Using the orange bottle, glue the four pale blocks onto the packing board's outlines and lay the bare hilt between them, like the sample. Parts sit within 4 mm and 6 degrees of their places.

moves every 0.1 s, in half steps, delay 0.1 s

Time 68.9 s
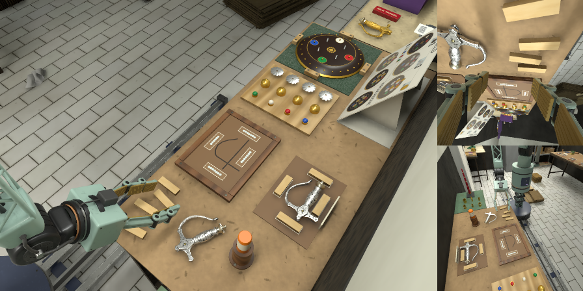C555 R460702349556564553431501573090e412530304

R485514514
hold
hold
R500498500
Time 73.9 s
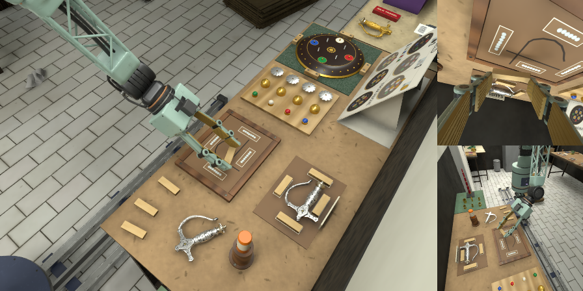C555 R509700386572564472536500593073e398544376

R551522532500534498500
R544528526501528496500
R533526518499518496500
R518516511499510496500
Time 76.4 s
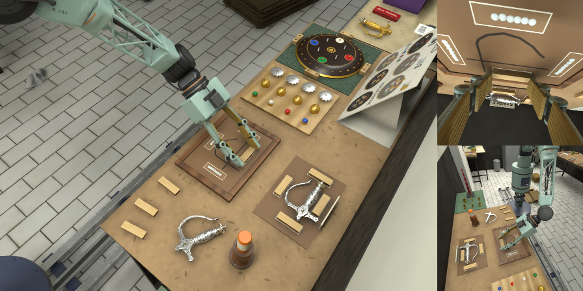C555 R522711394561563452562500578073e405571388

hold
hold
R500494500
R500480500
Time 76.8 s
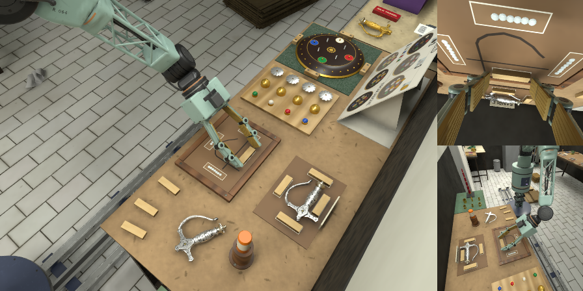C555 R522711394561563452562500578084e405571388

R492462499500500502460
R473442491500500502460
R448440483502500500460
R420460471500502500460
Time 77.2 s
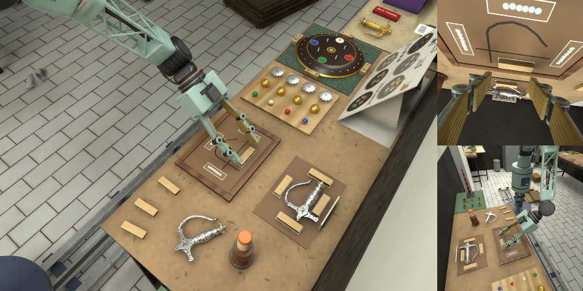C555 R518702392561563452562500579071e403564386

R401488464
R393502460
R392500458
R391500460
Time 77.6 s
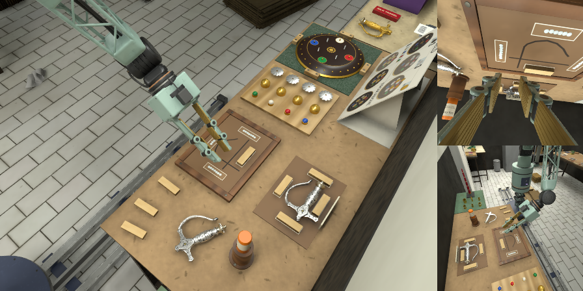C555 R498699385562563453561499579038e395549385

R393502460
R392504458
R395506461497506504500
R399516463
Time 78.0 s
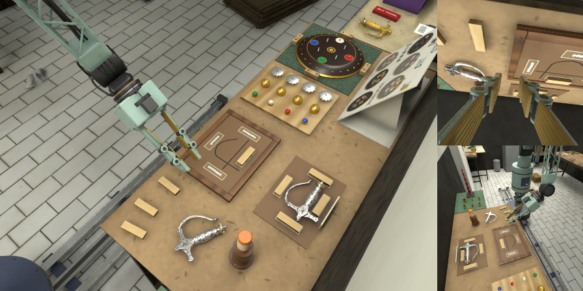C555 R475699377563563453561498579038e387539386

R414526468
R440528475498506502500
R464520485
R485512493
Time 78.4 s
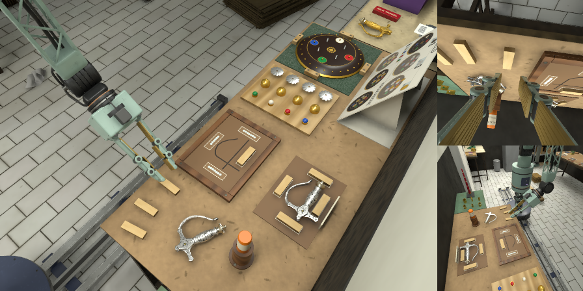C555 R460704372562562452562499579038e383537389

R494504497499504504500
hold
hold
hold
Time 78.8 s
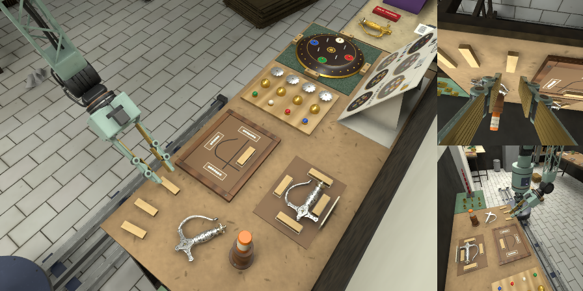C555 R458705371560563451563500578038e383538390

R507510493
R512522488
R515534486
R512536490500498500500
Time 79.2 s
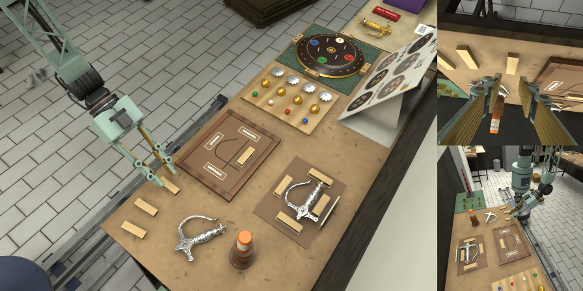C555 R460708370560563451563500577038e384540390

R507534495
R503528496500498498477
R500518500
R500508500500500500500
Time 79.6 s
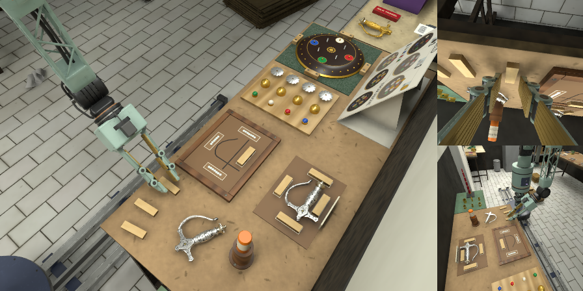C555 R462714369561563451563500578038e388546391

hold
hold
hold
hold
R500500500500500500491
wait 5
R498500500
hold
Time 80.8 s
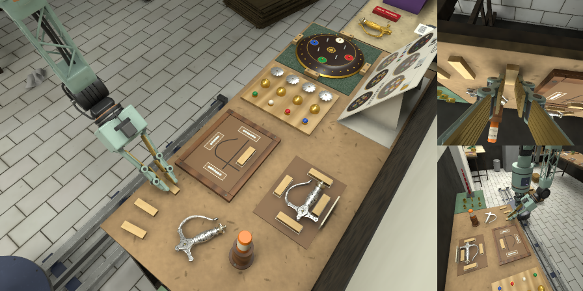C555 R462715369561563451563500578021e389547391

hold
hold
R500486500
R502468500
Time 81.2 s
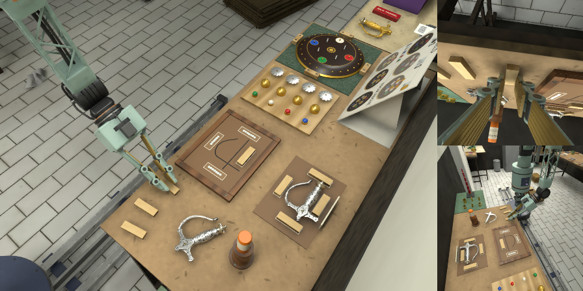C555 R461715369561563451563500578021e388547391

R507442505
R518432513
R543444534
R568470553
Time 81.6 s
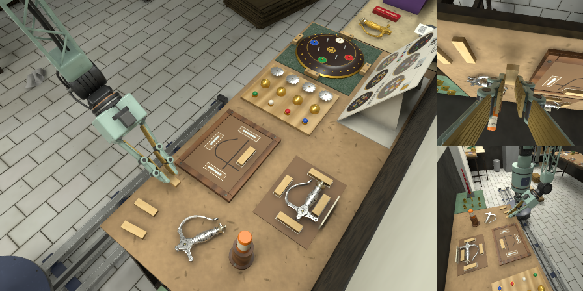C555 R464703371561563452563500578021e385538388

R584490564
R586498564
R584500564
R586502564
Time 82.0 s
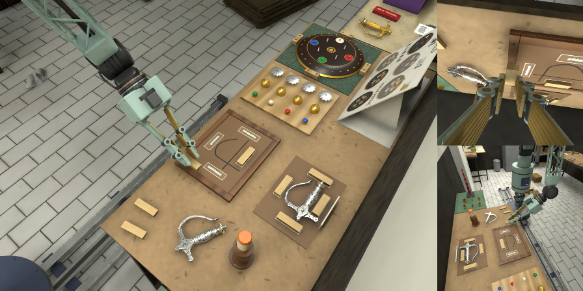C555 R480700384558564449564502576021e387542389

R586500564503494496500
R586502564
R586502564
R586502566501494494500
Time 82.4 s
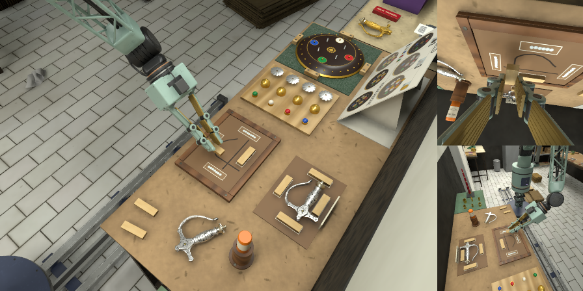C555 R498701397558564450564502577021e392552392

R586504564
R586506564
R579516557
R570524551
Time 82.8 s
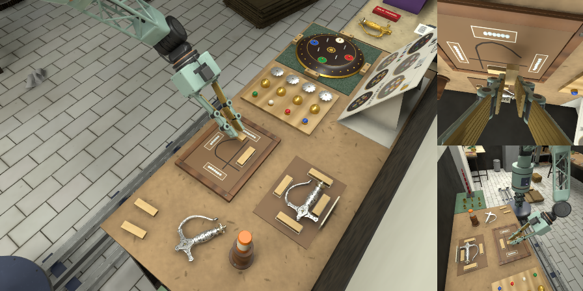C555 R515701411558564450564502577021e397567395

R552528538
R534524524501494494500
R516514511
hold
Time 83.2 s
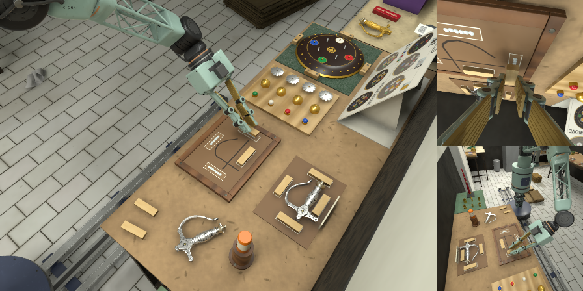C555 R525706418560563451563501578021e401582398

hold
hold
hold
R500514500
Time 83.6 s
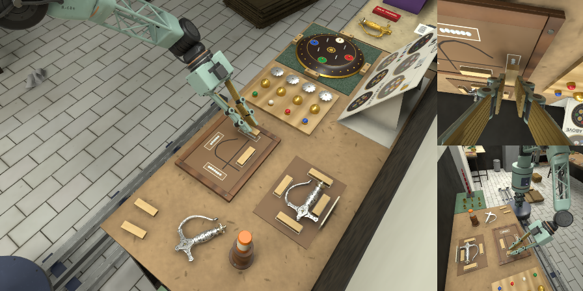C555 R525707418561563452562500579021e401581398

R500526500
R500530500
R500520500
R500508500
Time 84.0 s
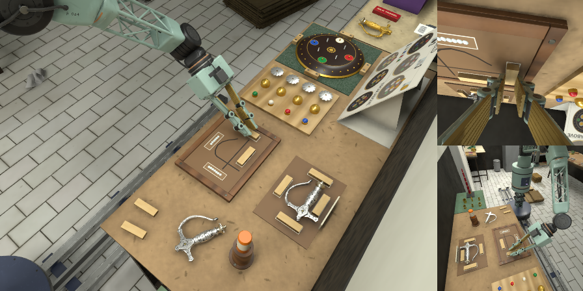C555 R525711418561563452562500578021e402585399

hold
hold
R500502500500500500511
hold
hold
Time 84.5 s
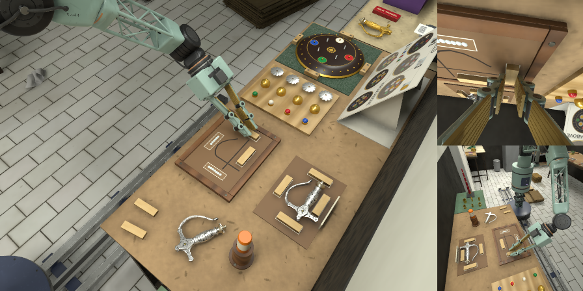C555 R525712418561562452562500579021e401586399

hold
R500492500
R500476500
R491454492500500500506
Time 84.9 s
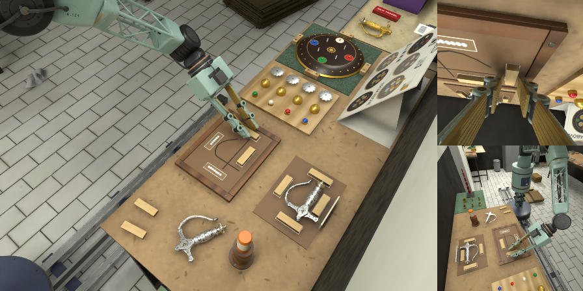C555 R525711418561563452562500579032e401585399

R475434479
R450440461502498502500
R427468442
R413492429500498502500
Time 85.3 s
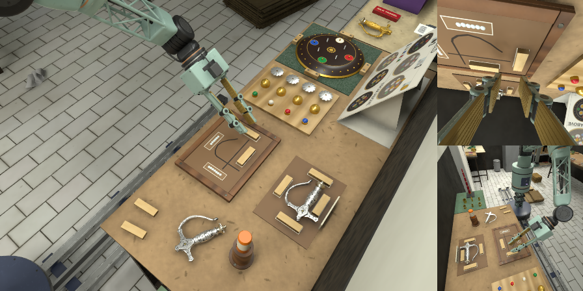C555 R520700414563562453561499580038e398570396

R410502427
R408500426499500504500
R410502427
R410502425497502506500
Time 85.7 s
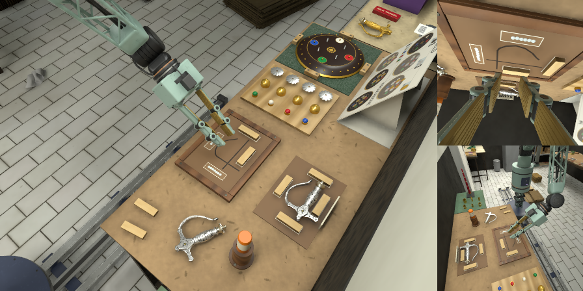C555 R501699399565562456557498582038e392552391

R410502427497502506500
R410500425
R410500425499502504500
R412502425
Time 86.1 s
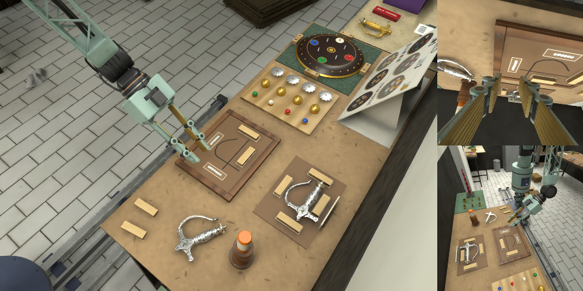C555 R482699384565563458556498583038e387540387

R410502425497500504500
R410504427
R410504427497502504500
R413512429497502504500
